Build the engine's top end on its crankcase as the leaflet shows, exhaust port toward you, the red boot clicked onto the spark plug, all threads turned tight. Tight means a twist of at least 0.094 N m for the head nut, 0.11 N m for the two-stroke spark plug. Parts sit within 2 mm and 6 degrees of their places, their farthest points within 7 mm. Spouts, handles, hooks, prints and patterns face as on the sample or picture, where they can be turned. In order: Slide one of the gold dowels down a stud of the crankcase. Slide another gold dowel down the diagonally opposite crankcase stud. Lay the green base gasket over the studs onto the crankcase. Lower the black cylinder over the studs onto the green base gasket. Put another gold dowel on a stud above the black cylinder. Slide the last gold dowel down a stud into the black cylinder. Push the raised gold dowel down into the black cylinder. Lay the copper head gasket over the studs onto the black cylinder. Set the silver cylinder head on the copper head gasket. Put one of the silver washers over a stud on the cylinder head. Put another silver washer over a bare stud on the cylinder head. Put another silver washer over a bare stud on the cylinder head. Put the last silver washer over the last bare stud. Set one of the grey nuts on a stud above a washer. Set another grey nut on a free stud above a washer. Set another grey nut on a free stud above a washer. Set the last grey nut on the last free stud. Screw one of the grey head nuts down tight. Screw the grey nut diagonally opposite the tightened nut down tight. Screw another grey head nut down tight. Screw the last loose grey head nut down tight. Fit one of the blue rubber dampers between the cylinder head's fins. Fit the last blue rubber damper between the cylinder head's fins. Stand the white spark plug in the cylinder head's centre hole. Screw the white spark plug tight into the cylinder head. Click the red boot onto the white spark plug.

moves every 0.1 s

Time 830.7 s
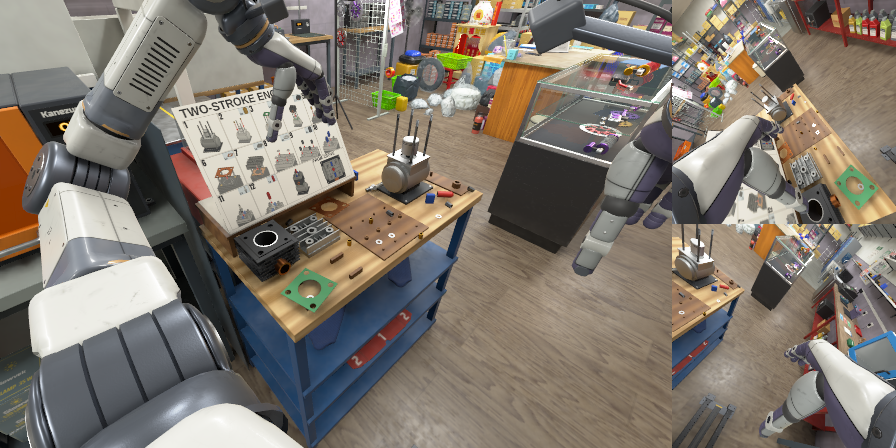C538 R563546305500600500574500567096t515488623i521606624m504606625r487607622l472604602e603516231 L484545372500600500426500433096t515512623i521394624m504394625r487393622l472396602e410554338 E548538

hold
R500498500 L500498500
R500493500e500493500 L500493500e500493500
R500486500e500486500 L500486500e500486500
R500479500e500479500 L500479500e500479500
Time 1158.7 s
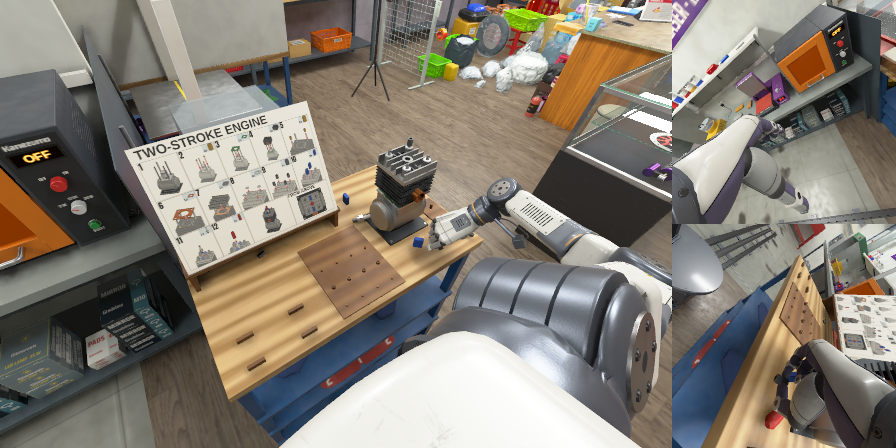C547 R569663383484593534409500458002t518534606i519558608m507545565r489542558l478541553e603593305 L355542209500600500570500429096t515512623i521394624m504394625r487393622l472396602e392551136 E456547

R496465509513495506500
R494457512518493508500e506499487
R493451514520491510500e504501488
R493449515521491512500e502503492
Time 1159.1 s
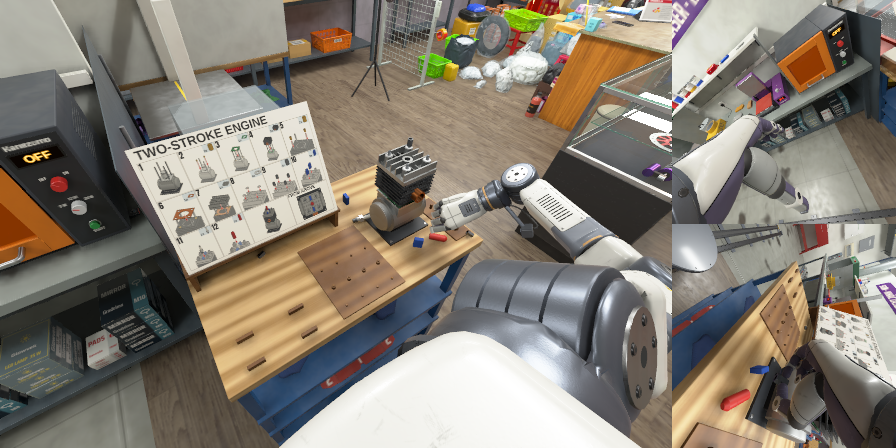C546 R566648388473583549413501451002t518534606i519558608m507545565r489542558l478541553e605593300 L355542209500600500570500429096t515512623i521394624m504394625r487393622l472396602e392551136 E456547

R493448516521491513500e498506495
R493448516521491513500t500503499i501495498l501500499e496507500
R493448516520491514500t500504498i501494497m500500499r500501499e494507505
R493449517520491515500t499502499i500496498e492507510
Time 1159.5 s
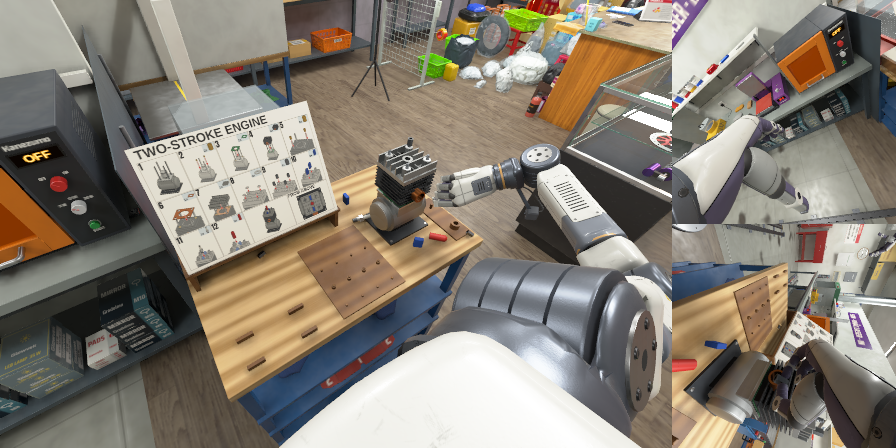C546 R562625395451557566420501440002t518534606i519557608m507545564r490543557l479541552e604595300 L355542209500600500570500429096t515512623i521394624m504394625r487393622l472396602e392551136 E456547

R493449518520491515500e490505515
R492451519519491515500m500500501e488503519
R490456521518492515500t500502499r500499501l500500501e487501524
R489463523516492515500e484501528
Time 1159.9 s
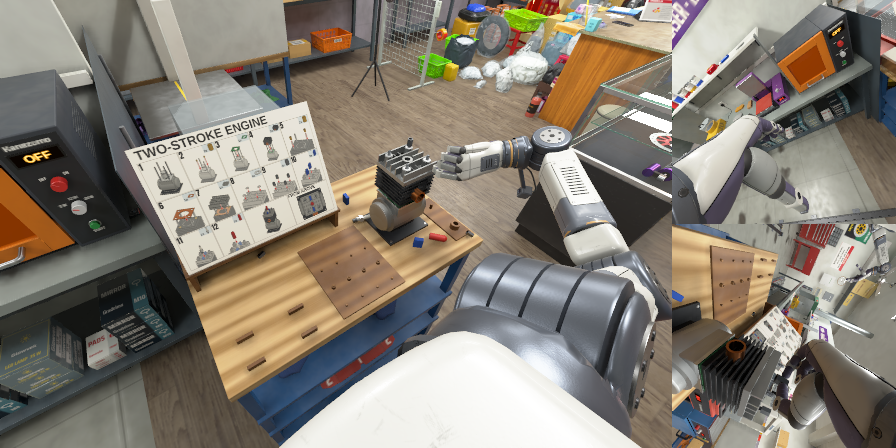C546 R558606403435529570427501431002t518534606i518557608m507545565r490542557l478541552e600596307 L355542209500600500570500429096t515512623i521394624m504394625r487393622l472396602e392551136 E456547

R488474523513494513500e480503529
R489484522510495510500e477505528
R491497517507497507500
R494506511505498504500
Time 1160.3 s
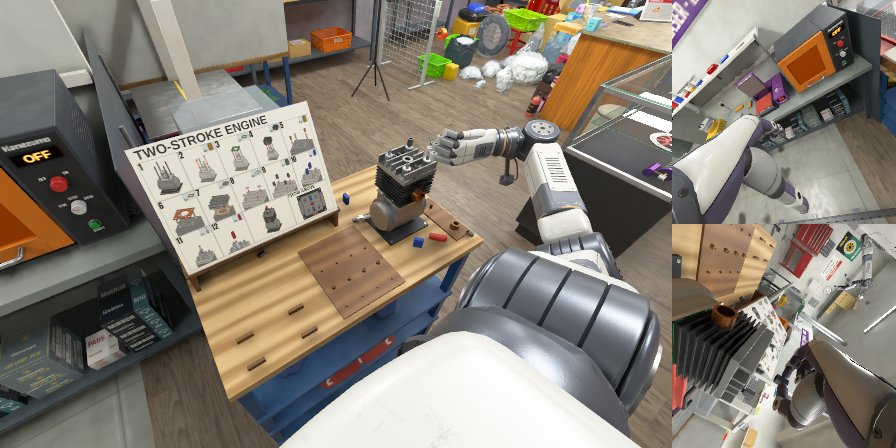C547 R554600410428511568432501427002t518534606i518557608m507545565r490542558l478541553e592597317 L355542209500600500570500429096t515512623i521394624m504394625r487393622l472396602e392551136 E456547

R496511505
R499510502
R500506500500500500500
hold
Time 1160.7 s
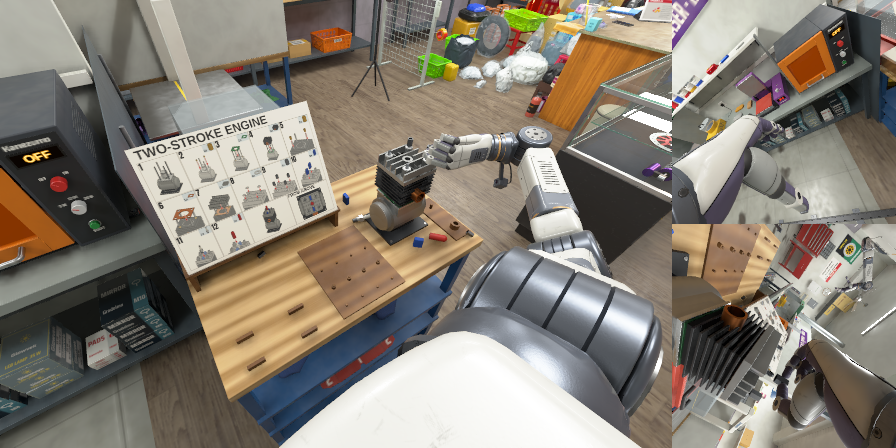C546 R554603411427509568432502427002t518534606i518557608m507545565r490542558l478541553e590598319 L355542209500600500570500429096t515512623i521394624m504394625r487393622l472396602e392551136 E456547

hold
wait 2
R500501500500503501500
R500501499501507502500
R499502499501511503500
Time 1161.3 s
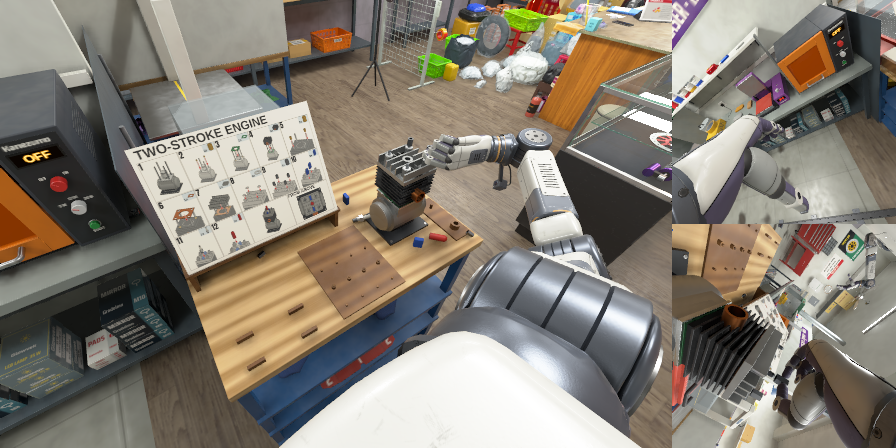C547 R554603411430508570429501429002t518534606i518557608m507545565r490542558l478541553e590600317 L355542209500600500570500429096t515512623i521394624m504394625r487393622l472396602e392551136 E456547

R500501498501514503500
R500501498501512503500
R500500499501509502500
R500500500
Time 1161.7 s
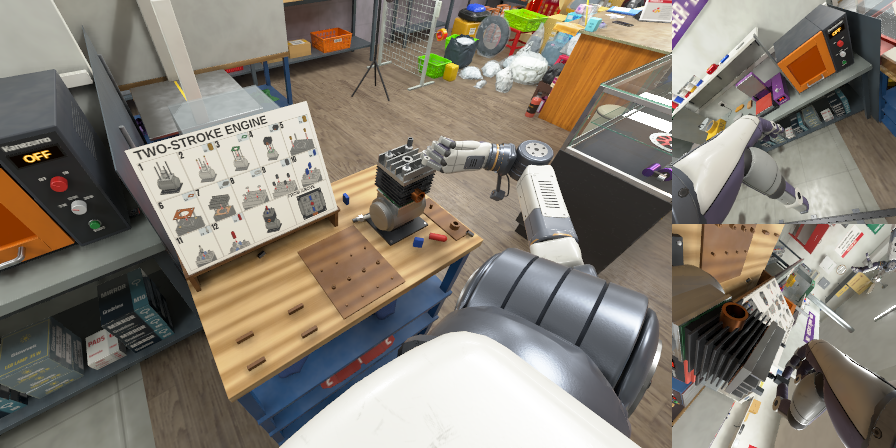C546 R554603411441505581419499441002t518534606i518557608m507545565r490542558l478541553e590607309 L355542209500600500570500429096t515512623i521394624m504394625r487393622l472396602e392551136 E456547

R500501500500502501500
R500500500
hold
hold
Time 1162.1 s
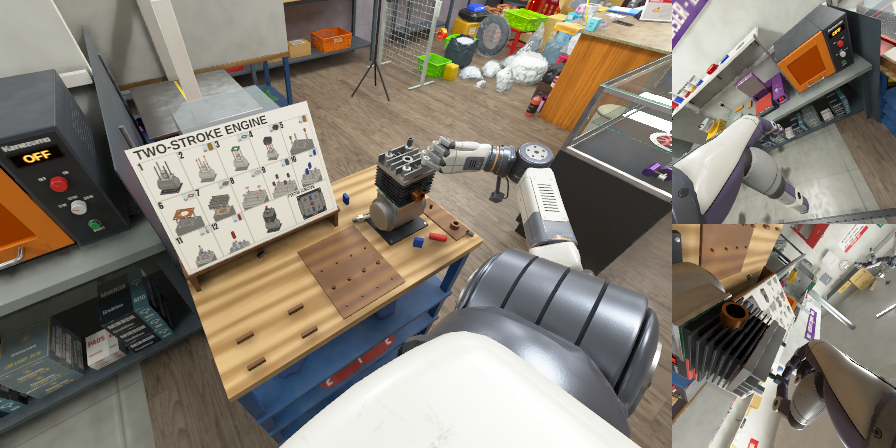C547 R554603411442505582418499442002t518534606i518557608m507545565r490542558l478541553e589608308 L355542209500600500570500429096t515512623i521394624m504394625r487393622l472396602e392551136 E456547

hold
hold
R500500500499500498500
R501500500498500496500
R501502500498500496500
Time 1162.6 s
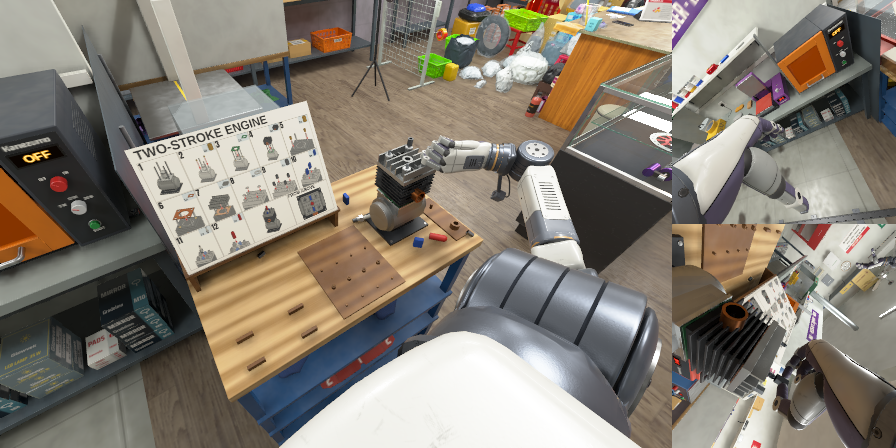C547 R554604411443507582418500442002t518534606i518557608m507545565r490542558l478541553e590607308 L355542209500600500570500429096t515512623i521394624m504394625r487393622l472396602e392551136 E456547

R501504500
R500507500499500499500
R500507500
R500506500
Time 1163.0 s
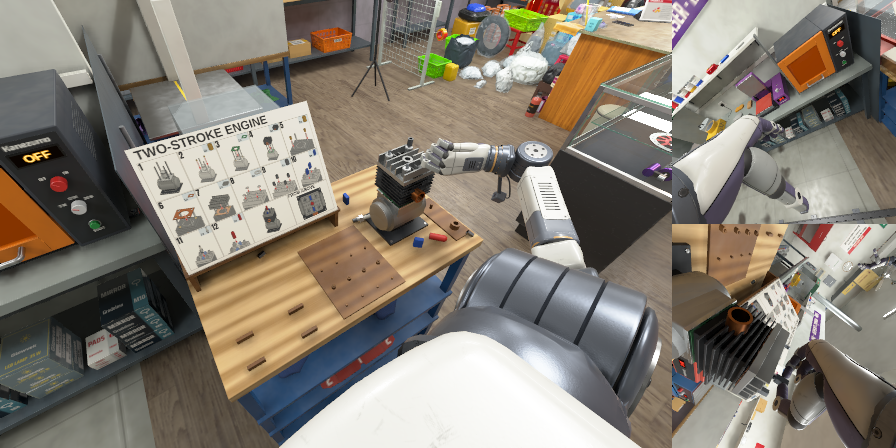C547 R554606411443509581418501442002t518534606i518557608m507545565r490542558l478541553e590607308 L355542209500600500570500429096t515512623i521394624m504394625r487393622l472396602e392551136 E456547

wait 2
Rt500501499i501497498
Rt500501500i500499500
Rt500499500i500501500
R500500500t500496500i499504500
Rt500494501i499507499
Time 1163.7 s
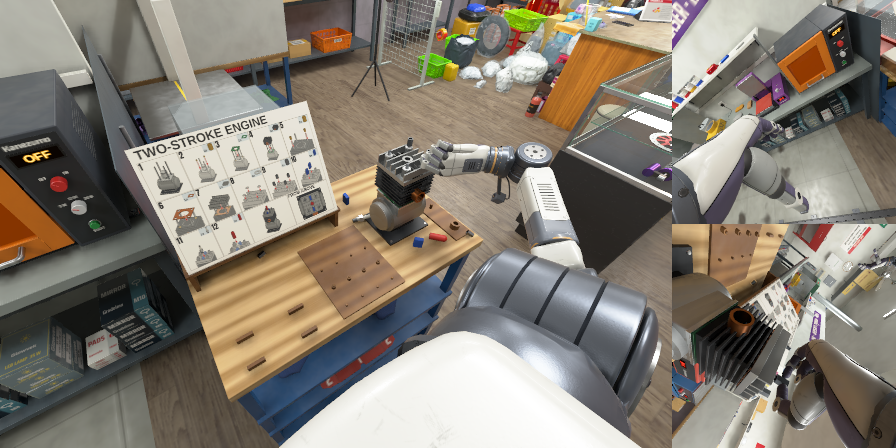C546 R554606411443509581418501442005t518532606i518559608m507545565r490542558l478541553e590607308 L355542209500600500570500429096t515512623i521394624m504394625r487393622l472396602e392551136 E456547

Rt500495500i499508500m500499504r500498503l500500502
Rm500499507r500497504
Rm500499507r500499506l501497504
Rm500500505l501498503
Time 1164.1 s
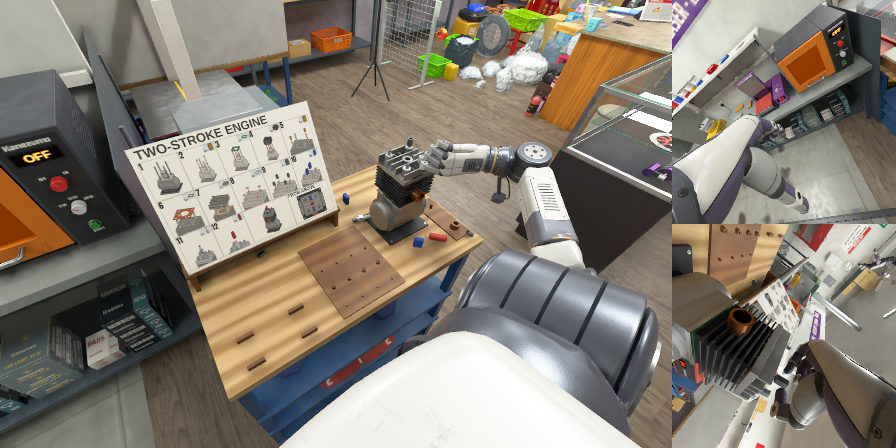C546 R554606411443509581418501442013t518527607i517567608m507543571r490539562l478540555e590607308 L355542209500600500570500429096t515512623i521394624m504394625r487393622l472396602e392551136 E456547

Rr500501503l501499504
Rr500500502
hold
Rr500500501l500500501
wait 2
